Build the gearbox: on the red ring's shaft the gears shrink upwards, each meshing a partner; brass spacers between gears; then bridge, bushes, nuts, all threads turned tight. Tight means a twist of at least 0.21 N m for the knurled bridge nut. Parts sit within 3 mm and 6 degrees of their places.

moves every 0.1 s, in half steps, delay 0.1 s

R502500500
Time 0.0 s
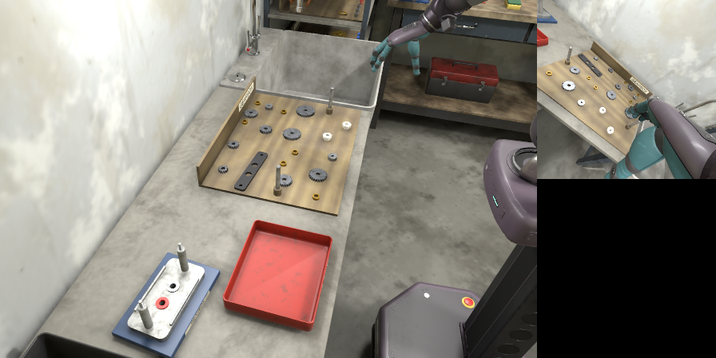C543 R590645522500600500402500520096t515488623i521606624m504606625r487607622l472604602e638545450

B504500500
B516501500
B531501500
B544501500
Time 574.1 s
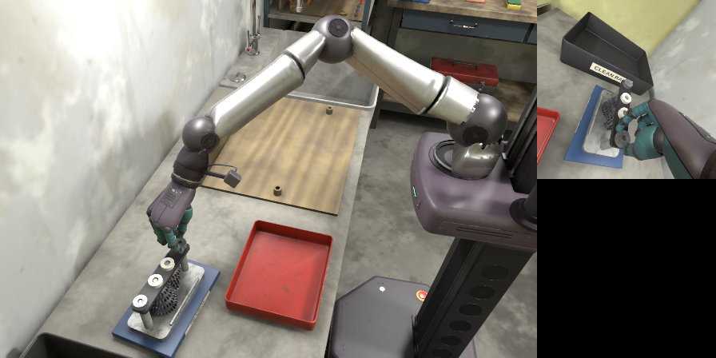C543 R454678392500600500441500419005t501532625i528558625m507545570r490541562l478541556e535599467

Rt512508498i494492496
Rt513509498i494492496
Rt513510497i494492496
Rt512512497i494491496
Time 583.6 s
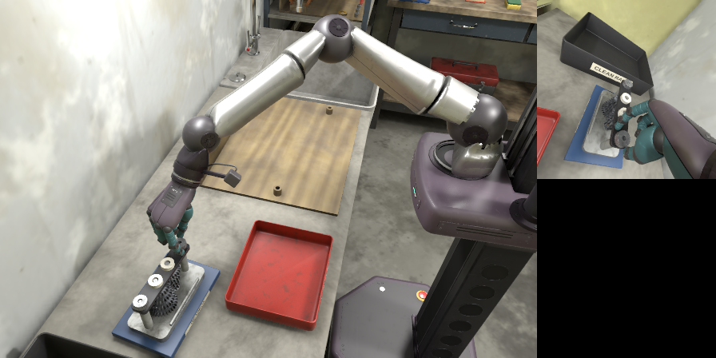C543 R454678393500600500441500419004t500532624i531557625m506545569r490542562l479540556e535599467

Rt511507499i494492497
Ri494492497
Rt511507499i493492497
Rt512508498i493492496
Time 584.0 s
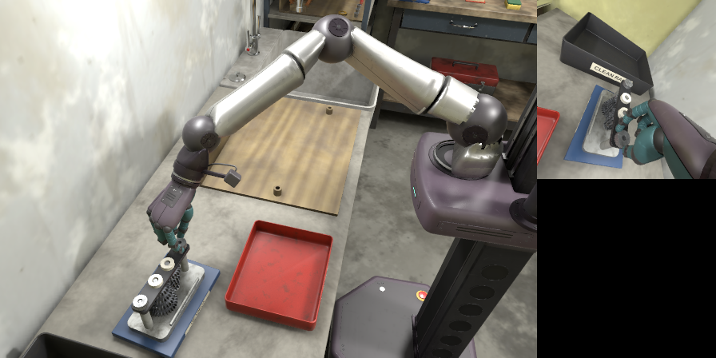C543 R454678392500600500441500419006t503531624i528558625m506545569r490542562l479540556e535599467

Rt513509498i493492496
Rt513510497i494491496
Rt512512497i494490496
Rt510513496
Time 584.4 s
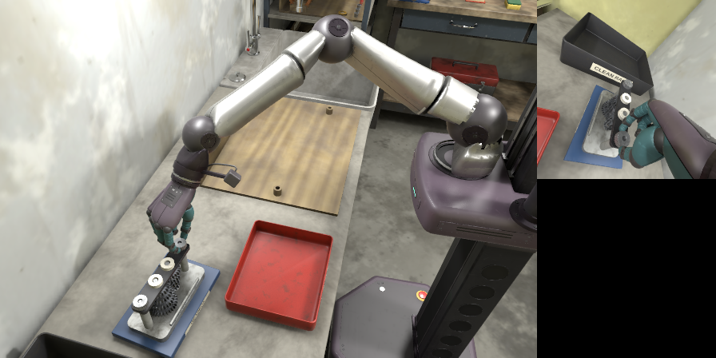C543 R454678392500600500441500419012t510527625i521563626m506545569r490542562l479540556e535599467

Rt508513496
Rt503498500i498501500
Rt502495500i498504500
Rt500495500i499504500
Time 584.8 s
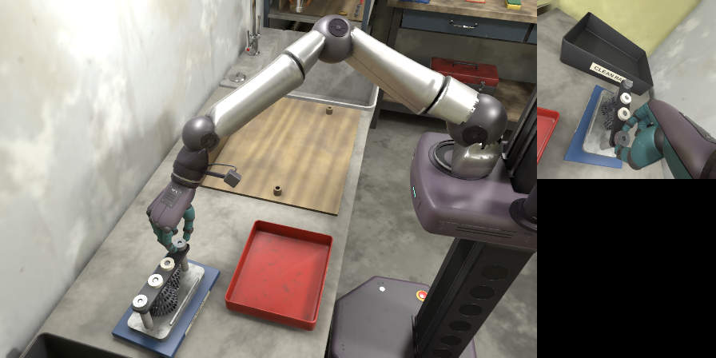C543 R454678392500600500441500419015t516525625i515565626m506545569r490542562l479540556e535599467

Rt494497500i505502500
Rt487502500i512498500
Rt484507500i516494500
Rt488509499i512492499
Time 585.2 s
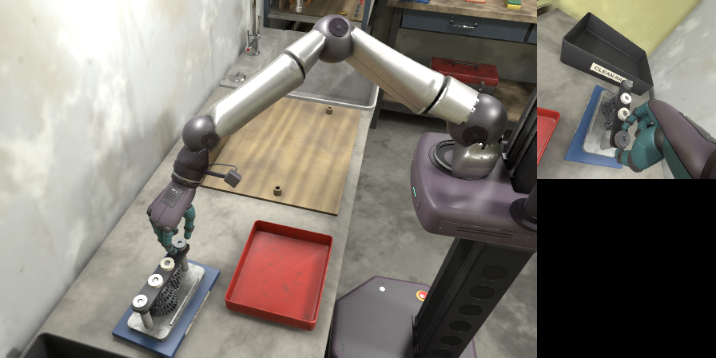C543 R454678392500600500441500419018t507523625i524566626m506545569r490542562l479540556e535599467

Rt496509500i503491499
Rt505511500i496489498
Rt509512499i492488497
Rt511508499i494491497
